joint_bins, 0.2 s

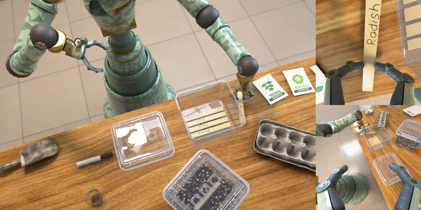R joints 47 43 -16 134 91 -86 91, 334 -75 324, 24 74 -63, 93 -36 -7, 64, tips 0 -38 93, 0 37 93. L joints 33 34 -8 66 38 -84 64, 449 355 18, 17 -5 -98, -33 -94 -1, 14, tips 0 14 84, 0 -11 85. Torso joints 366. Camera 899 -19 1012, -47 7 -88, 29 95 -8

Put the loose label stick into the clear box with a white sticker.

120 126 104 126 98 127 106 131 128 137 123 128 120 124 138 140 132 140 138 107 117 0 128 129 129 128 127 129 128
